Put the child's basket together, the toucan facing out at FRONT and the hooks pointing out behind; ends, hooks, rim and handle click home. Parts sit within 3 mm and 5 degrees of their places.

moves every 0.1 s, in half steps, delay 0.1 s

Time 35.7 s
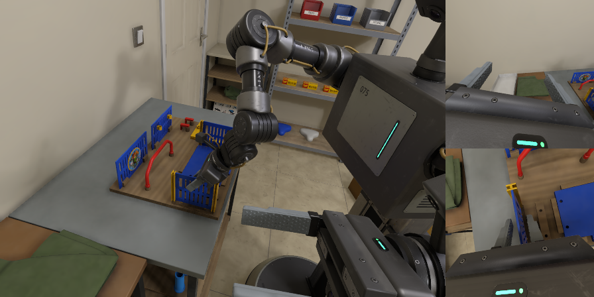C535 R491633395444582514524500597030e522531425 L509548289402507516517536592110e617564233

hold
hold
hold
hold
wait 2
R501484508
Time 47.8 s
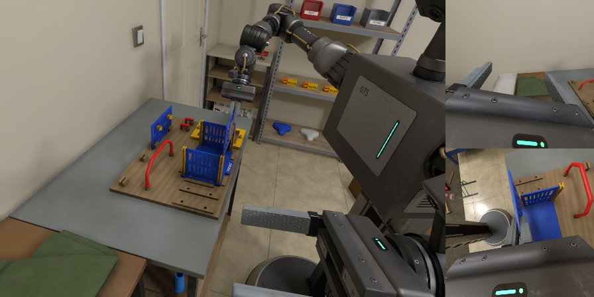C535 R519604444487582444403501524005e560534536 L509548289402507516517536592110e617564233

R500514500
R500532500
R500552500
R500564500
R500572500
R500574502
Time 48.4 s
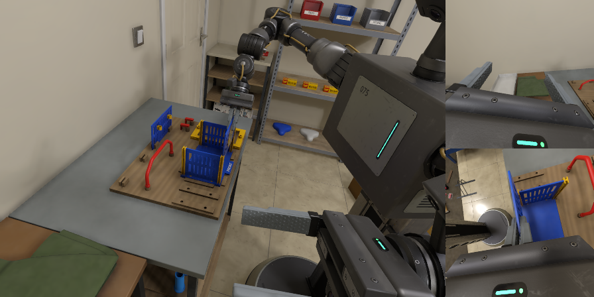C535 R519613443487582444403501524005e557538535 L509548289402507516517536592110e617564233

R500570502
R500564502
R502550500
R500536500e494526498
R500524500e498526500
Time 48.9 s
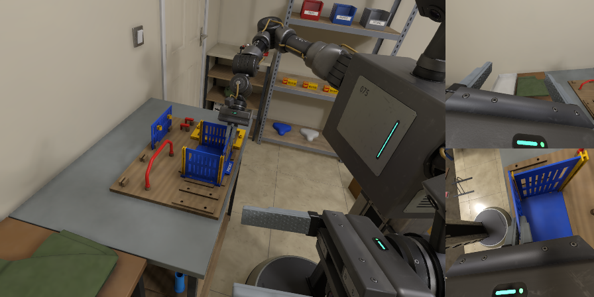C535 R519629444487582444403501524005e554547534 L509548289402507516517536592110e617564233

R500518500e500522502
R500510500e500510502
Re500506500
hold
hold
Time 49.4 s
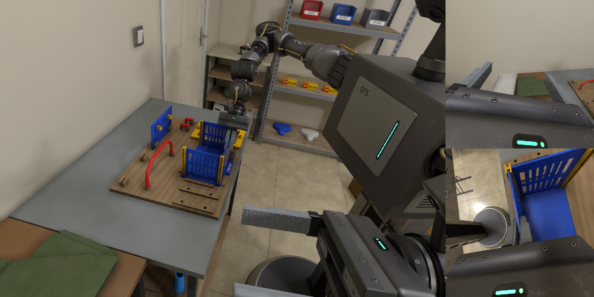C535 R519633444487582444403501524005e553551534 L509548289402507516517536592110e617564233

hold
hold
R500502500500500500527
hold
hold
R500500500
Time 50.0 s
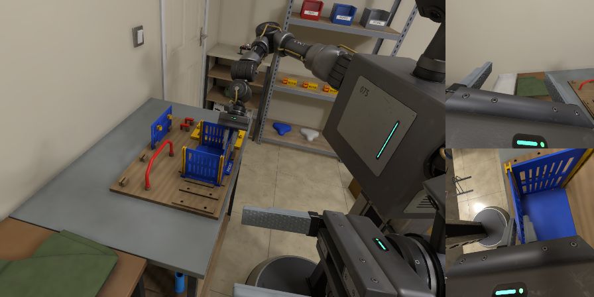C535 R519633444487582444403501524023e553551534 L509548289402507516517536592110e617564233

hold
hold
R500492500
R500474500502500500500
R496450504504500500500
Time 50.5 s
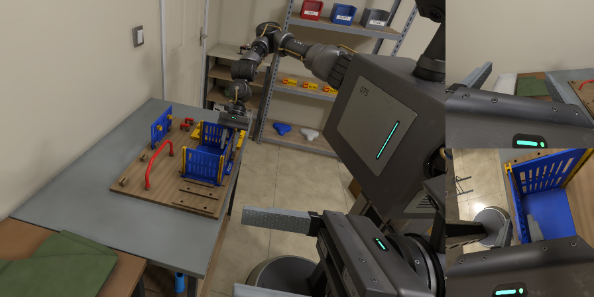C535 R519632444487582444403501524032e553551534 L509548289402507516517536592110e617564233

R489424509508500499500
R471410520510500499497
R447412536512500497500
R424432552514500497500e495450488
R407456563514500497500e487456483
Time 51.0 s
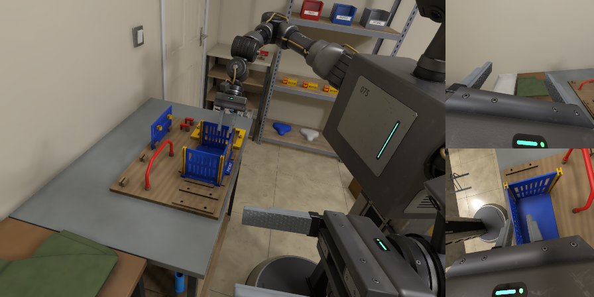C535 R512614449488586450403500524029e555541534 L510548289402507516517536592110e617564233

R399480570512500499500e476470474
R395496572510500499500e470478470
R395504572510500499500e461486465
R395510572512500499500
R397518572512500499500
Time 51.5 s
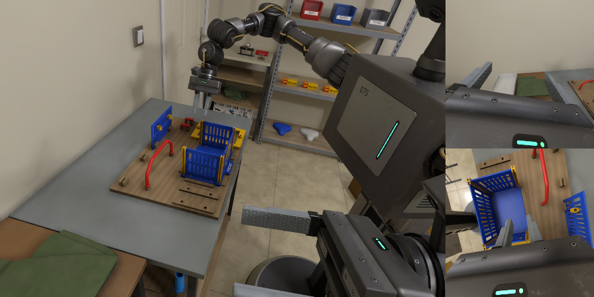C535 R488610466489590458403500524029e549534528 L509548289402507516517536592110e617564233

R397528570512500499500
R397536570512500501500
R401544568512500501500
R409548563512500501500
R420550556510500499500
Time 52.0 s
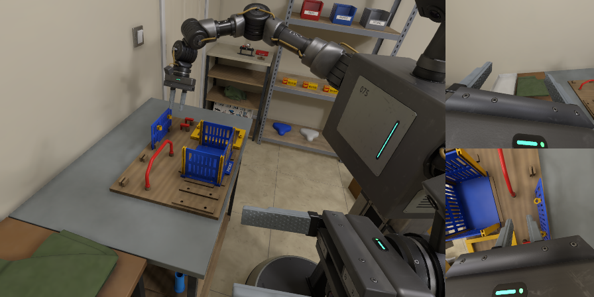C535 R464617482490593466403499524029e535535514 L509548289402507516517536592110e617564233

R437544545508500499500
R454532532
R471520518504500502500
R487510509
hold
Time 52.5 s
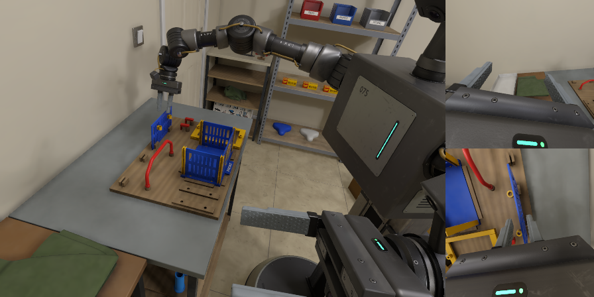C535 R452625490491595470403498523029e523544497 L509548289402507516517536592110e617564233

R500502502
hold
hold
R500512494
R499528488
R497546482
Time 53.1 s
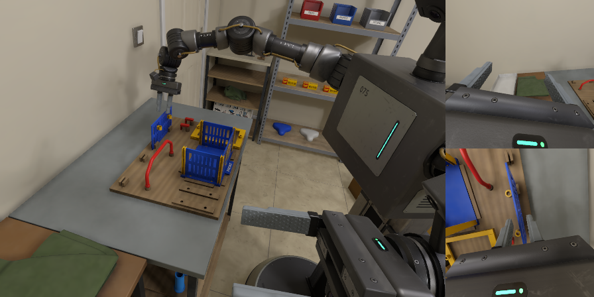C535 R452626490490595470403497523029e522545497 L509548289402507516517536592110e617564233

R494554478
R494548480
R497534486
R499518492
hold
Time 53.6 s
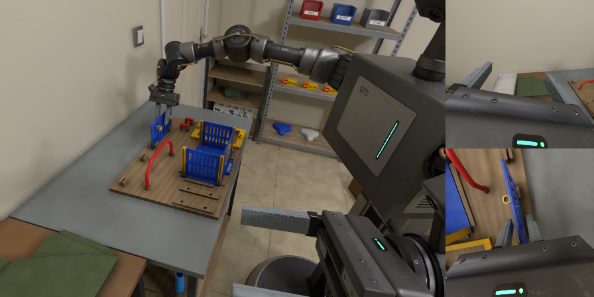C535 R451637486491595470403498523029e521552494 L509548289402507516518536592110e617564233

hold
R500500502502502500471
hold
R500500500500500500500
hold
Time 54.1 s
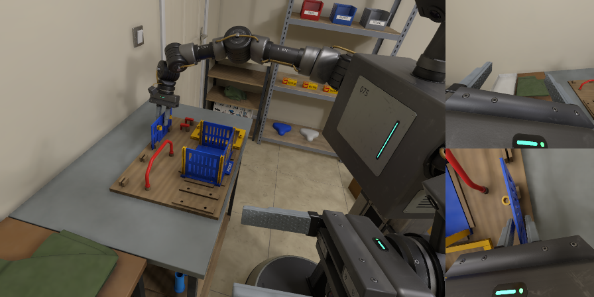C535 R451638486490595471403497524016e521552494 L509548289402507516517536592110e617564233

hold
hold
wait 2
R500482500e500492500
R502464500500502500500e502480506
R504454498500508500500
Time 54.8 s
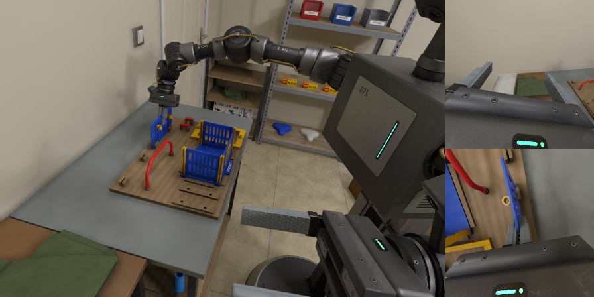C535 R451636486490595471403497524003e521552494 L509548289402507516518536592110e617564233

R506458496500518500500
R508466493500530500500
R507470491500538500500
R509472491500542498500
R509472491498544500500
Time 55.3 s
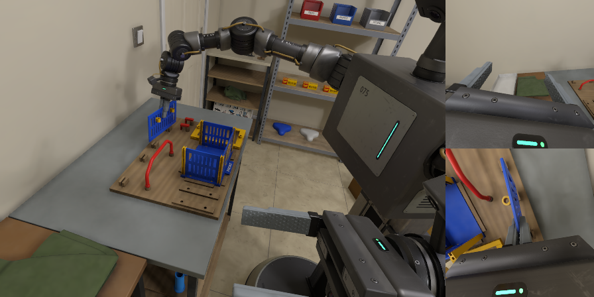C535 R452627484484595474410497544003e525546501 L509548289402507516518536592110e617564233

R509472491498544500500
R511474489500542500500
R509472489500542498500
R509472489500544500500
R509474491500544500500
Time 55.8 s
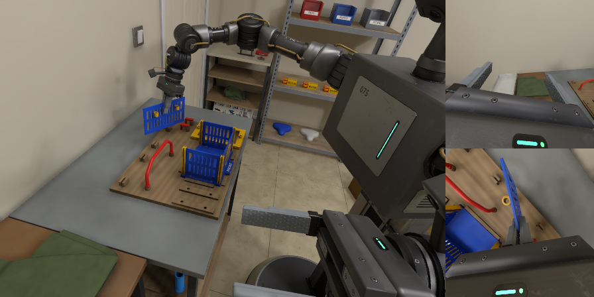C535 R454621482476595480432498573003e530543509 L509548289402507516517536592110e617564233

R511474491500544500500
R511474493500542498500
R511472493500544500500
R511474491500542500500
R511472491498544500500
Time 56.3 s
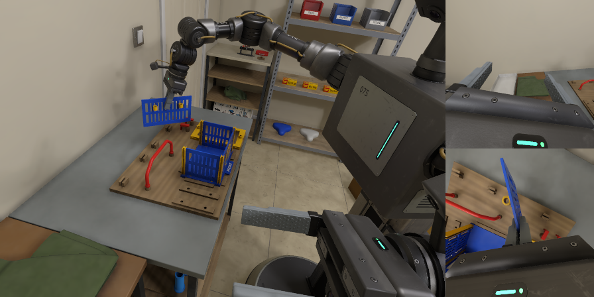C535 R457614480471595490463498593003e532540512 L509548289402507516517536592110e617564233

R511474491498544498500
R511474491500544500500e497474486
R511474491500542500500e496460480
R513474491500542500500e496456478
R515476491500544500500e496458476
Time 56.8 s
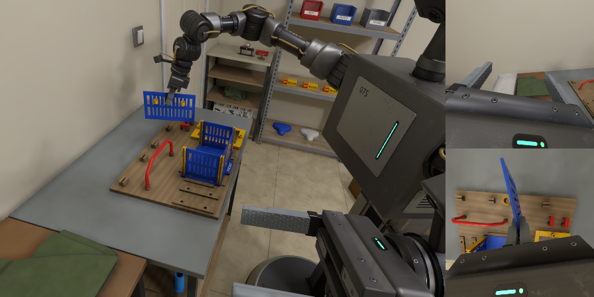C535 R459608478469595500498499600003e532535510 L509548289402507516517536592110e617564233

R515480491500544500500e494460472
R515482489500544500500e494464470
R517486487500544498500e493464466
R521492484500542498500e492474469
R523494482500542500500e491474467
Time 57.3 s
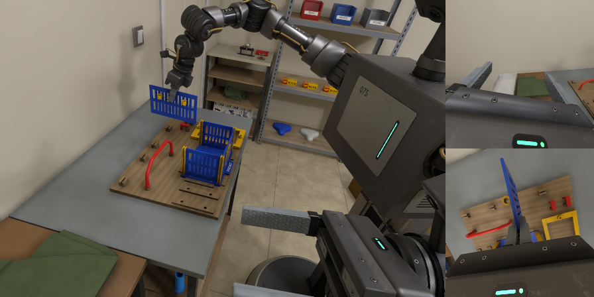C535 R463604475472595511534499594003e531526503 L509548289402507516517536592110e617564233

R525496482500544500500e491476467
R525498482500544500500e493472462
R525498482500544500500e493474462
R525500480500544500500e491482465
R525498480500544500500e493478460
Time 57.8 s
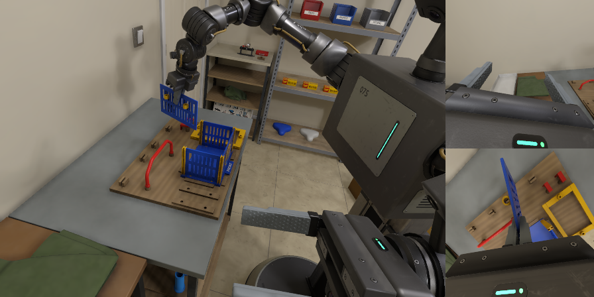C535 R469603471477595521565499576003e529520495 L509548289402507516517536592110e617564233

R527500482500544500500e493482462
R525500480500544500500e493484462
R527498480500544500500e493484462
R525500480500544500500e493486462
R527498480500542500500e497484464
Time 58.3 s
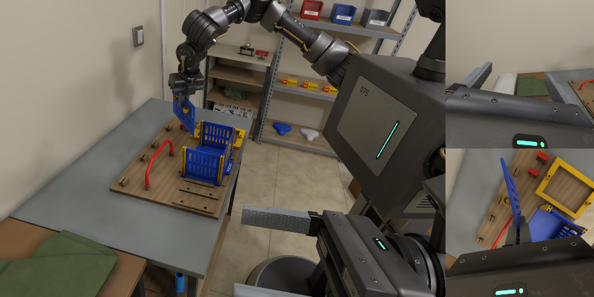C535 R475603466486595528588499547003e527516486 L509548289402507516517536592110e617564233

R527500480500542500500e497484464
R527500480500544500500e496490468
R527500480500544500500e496494470
R526500478500544500500e498492470
R525498480500542500500e498492472
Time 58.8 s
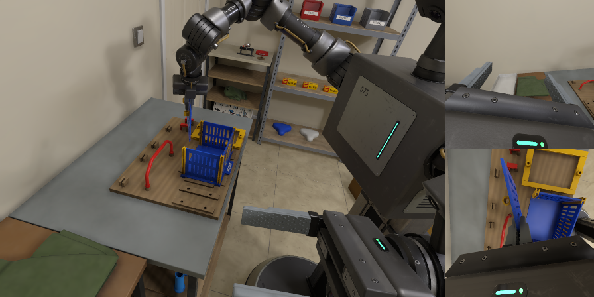C535 R481604461496595531599500513003e526513478 L509548289402507516517536592110e617564233

R523498480500540500500e496496480
R521500484500534500500e499496482
R517502487500528500500e501492482
R513506489500522500500e501494486
R513506489500520500500
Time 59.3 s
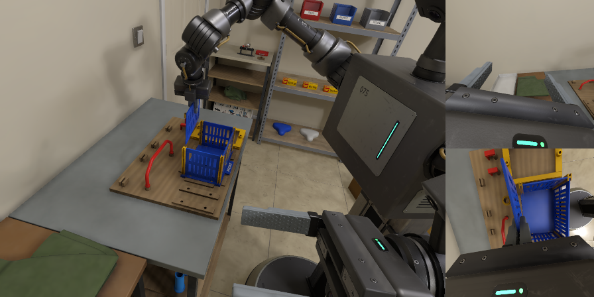C535 R486604457505595531599500483003e525511472 L509548289402507516517536592110e617564233

R510506493500512500500
R504502498
hold
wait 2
R500502500
R500504498
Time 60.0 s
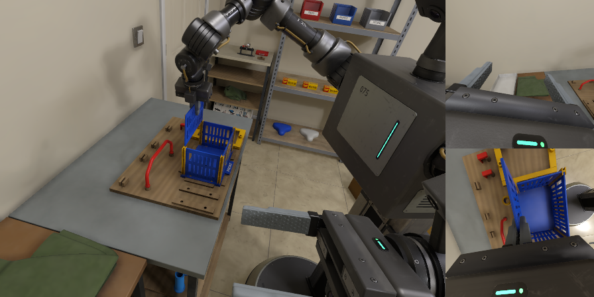C535 R488605456507595530597500476003e525512471 L509548289402507516517536592110e617564233

R500506498
R500504500
R500504500
R500506500
R500508500
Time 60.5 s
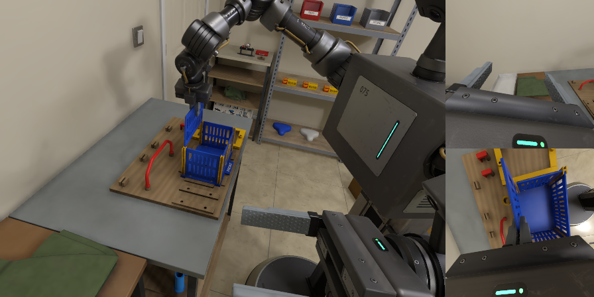C535 R488606456507595530597500476003e525512471 L509548289402507516517536592110e617564233

R500506500
R500504500
hold
hold
hold
